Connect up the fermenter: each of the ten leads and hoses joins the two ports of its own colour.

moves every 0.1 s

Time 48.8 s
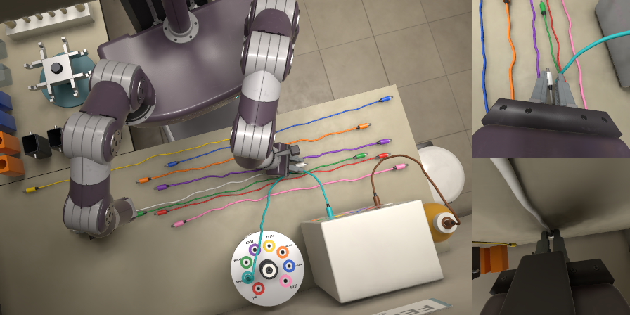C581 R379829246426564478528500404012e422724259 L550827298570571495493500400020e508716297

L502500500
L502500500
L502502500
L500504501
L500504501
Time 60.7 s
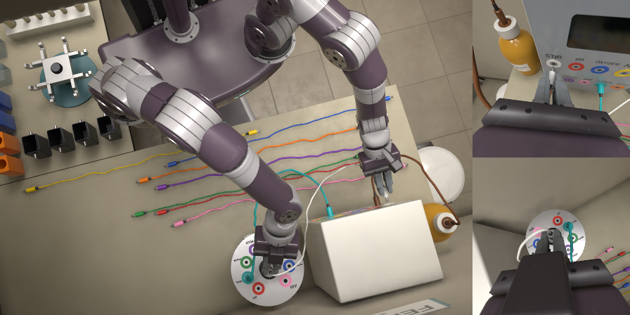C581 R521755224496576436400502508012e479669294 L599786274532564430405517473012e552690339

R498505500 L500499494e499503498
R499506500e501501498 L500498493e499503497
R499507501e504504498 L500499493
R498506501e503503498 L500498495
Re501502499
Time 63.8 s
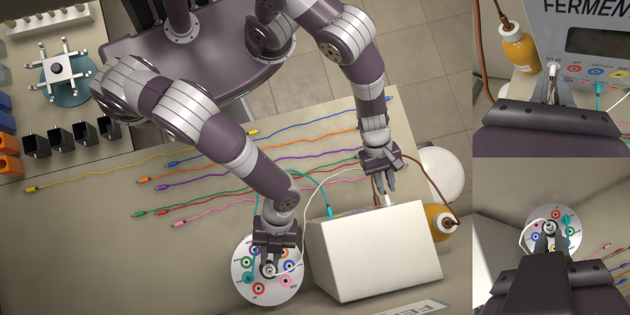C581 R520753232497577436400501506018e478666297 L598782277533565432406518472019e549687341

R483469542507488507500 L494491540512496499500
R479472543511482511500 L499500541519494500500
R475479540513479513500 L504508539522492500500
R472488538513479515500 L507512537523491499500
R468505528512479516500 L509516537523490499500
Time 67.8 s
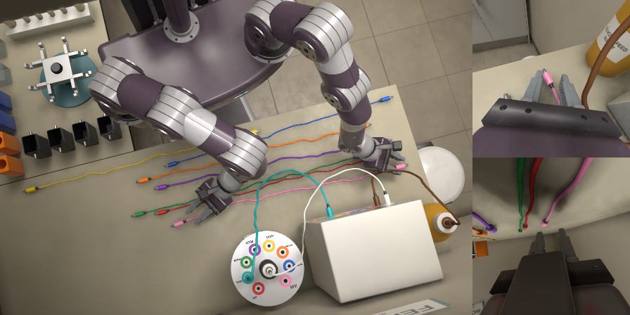C581 R469821255440558444567499426031e502719289 L626827297578557476471499404035e560729329

L510510499
L504506500
L501503500
L500503500
L500502500
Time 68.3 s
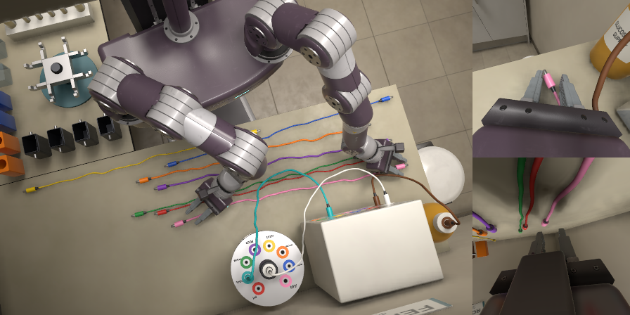C581 R468821256440558444567499426031e502719289 L628831296578557476471499404035e562734329

hold
L499501500500500500465
hold
L499501499500500500500
hold
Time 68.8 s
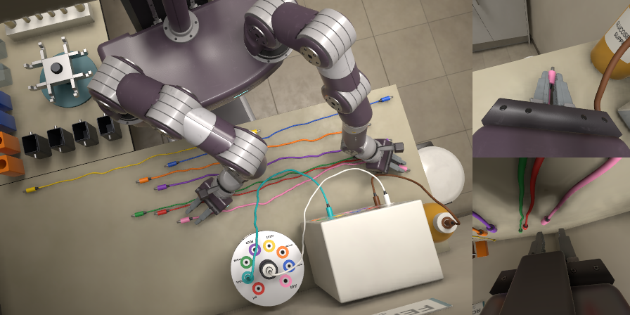C581 R468821256440557444567499426031e502719289 L628831297579557476471500404014e562734329

hold
hold
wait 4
R494506499
R489512497501501501500
R486515494
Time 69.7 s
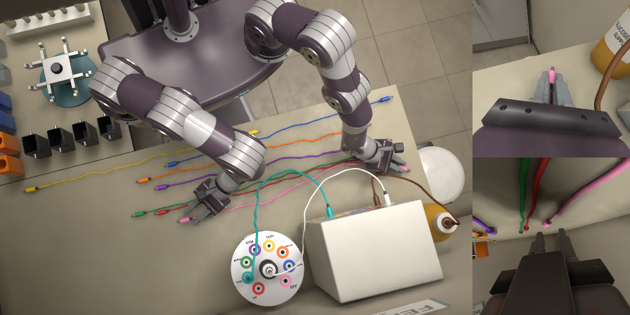C581 R466824255439557445567500426031e501722288 L628831297579557476471500404014e562734329

R486513493
R489511495
R494508497
R498505499
R499503500
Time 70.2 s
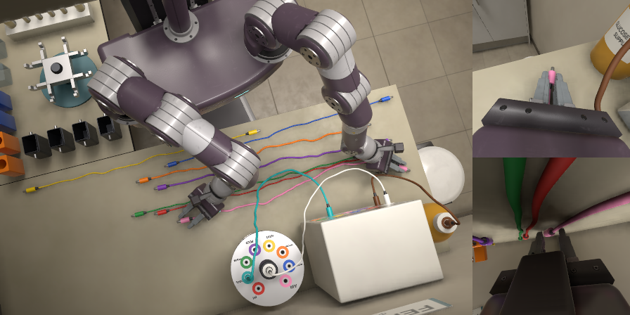C581 R462829252439557446567500425031e499727284 L628831297579557476471500404014e562734329

R499502500
R499502500
hold
hold
R499501500500501500469
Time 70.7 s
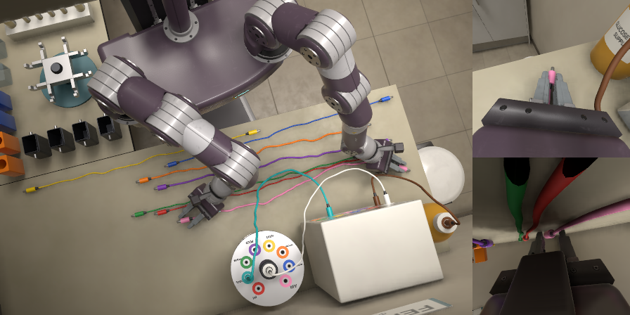C581 R462830252439557445567500425030e499728284 L628831297579557476471500404014e562734329

hold
R498501501501500500500
hold
hold
hold
R499490502 L496495503
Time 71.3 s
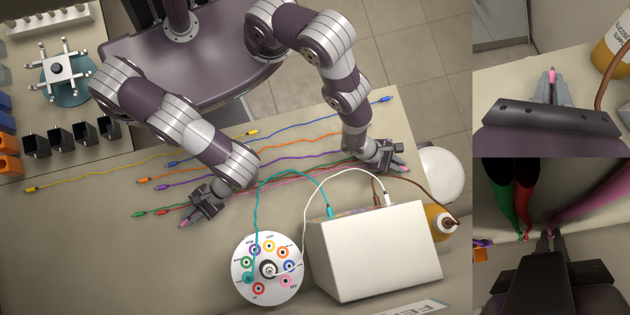C581 R462830252439557445567500425014e499728284 L628831297579557476471500404014e562734329

R501478503500501499500 L493489507
R504463502497506496500 L489480512502501503500
R505454502494512492500 L485476516505503507500
R506452500492517488500 L483474514507505510500
R508455496490520486500 L482476512508506513500
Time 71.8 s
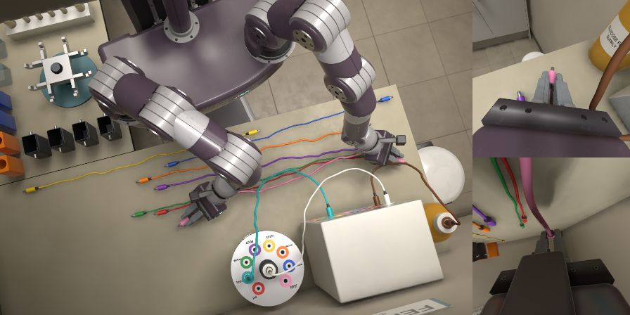C581 R465811253438561450555488417014e497708285 L623822302573565476467502406014e560720332

R510458492490522485500 L482476509509507514500
R511459490490522485500 L481475506510508514500
R513459488489521485500 L479473505509509514500
R513460487489521485500 L478471503508509514500
R514460486489521484500 L476468501508510514500
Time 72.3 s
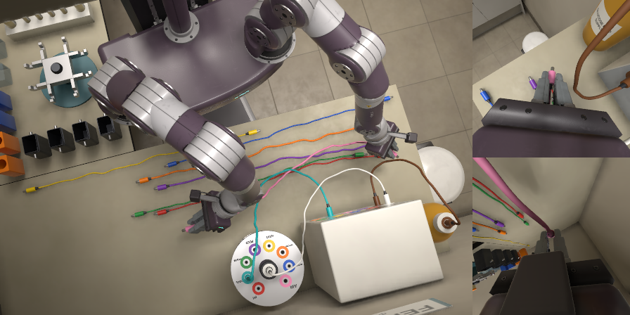C581 R471790247440570462513462408014e488685285 L613809305551583479453507412014e558698336

R516461485490521484500 L474466499506511513500
R517462483490520484500 L473465497504512512500
R518462482489520484500 L472465495502512510500
R519462481489520483500 L471465493501513508500
R520463481489520483500 L471466490499513507500
